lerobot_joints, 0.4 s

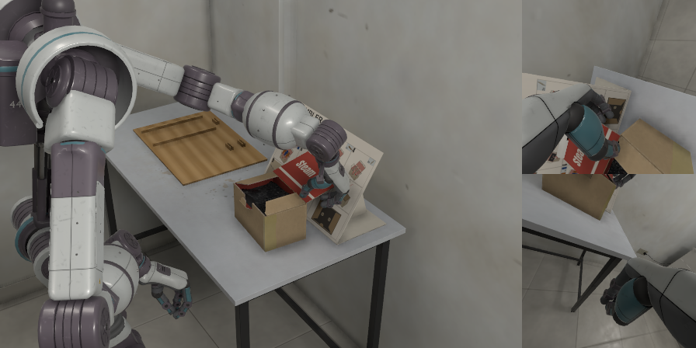R joints -21 45 -48 128 -37 -77 97, 170 -195 683, 1 -1 -100, 90 -43 1, 0, tips 17 53 149, 33 62 155, 4 65 156. L joints 71 -4 -82 69 35 -101 37, 636 -180 876, -25 60 -76, -85 24 46, 50, tips 21 -23 154, 33 -93 155, 9 -93 154. Torso joints 554. Base. Camera -301 -1492 1926, 43 74 -52, 86 -51 -1
{"right_j1.pos": -20.6, "right_j2.pos": 44.9, "right_j3.pos": -48.2, "right_j4.pos": 128.3, "right_j5.pos": -37.3, "right_j6.pos": -77.2, "right_j7.pos": 96.5, "right_grip.pos": 0, "right_thumb_x.pos": 17.3, "right_thumb_y.pos": 52.6, "right_thumb_z.pos": 148.9, "right_index_x.pos": 33.1, "right_index_y.pos": 61.9, "right_index_z.pos": 154.8, "right_middle_x.pos": 4.4, "right_middle_y.pos": 65.1, "right_middle_z.pos": 155.5, "left_j1.pos": 71.1, "left_j2.pos": -4.3, "left_j3.pos": -82.3, "left_j4.pos": 68.9, "left_j5.pos": 35.1, "left_j6.pos": -100.8, "left_j7.pos": 37.1, "left_grip.pos": 42, "left_thumb_x.pos": 21.3, "left_thumb_y.pos": -22.9, "left_thumb_z.pos": 153.5, "left_index_x.pos": 33.5, "left_index_y.pos": -93.3, "left_index_z.pos": 154.6, "left_middle_x.pos": 8.8, "left_middle_y.pos": -92.9, "left_middle_z.pos": 154.5, "t1.pos": 554.1, "forward.pos": 0.0, "left.pos": 0.0, "turn_left.pos": 0.0}

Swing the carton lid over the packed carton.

{"right_j1.pos": -20.6, "right_j2.pos": 44.8, "right_j3.pos": -48.3, "right_j4.pos": 128.2, "right_j5.pos": -37.3, "right_j6.pos": -77.3, "right_j7.pos": 96.4, "right_grip.pos": 0, "right_thumb_x.pos": 21.3, "right_thumb_y.pos": 69.7, "right_thumb_z.pos": 142.7, "right_index_x.pos": 30.8, "right_index_y.pos": 49.8, "right_index_z.pos": 148.9, "right_middle_x.pos": 5.4, "right_middle_y.pos": 57.7, "right_middle_z.pos": 151.0, "left_j1.pos": 76.2, "left_j2.pos": 1.8, "left_j3.pos": -83.5, "left_j4.pos": 79.2, "left_j5.pos": 41.0, "left_j6.pos": -98.2, "left_j7.pos": 47.4, "left_grip.pos": 42, "left_thumb_x.pos": 21.4, "left_thumb_y.pos": -23.1, "left_thumb_z.pos": 153.5, "left_index_x.pos": 33.6, "left_index_y.pos": -94.0, "left_index_z.pos": 154.8, "left_middle_x.pos": 8.8, "left_middle_y.pos": -92.4, "left_middle_z.pos": 154.1, "t1.pos": 554.8, "forward.pos": 0.0, "left.pos": 0.0, "turn_left.pos": 0.0}
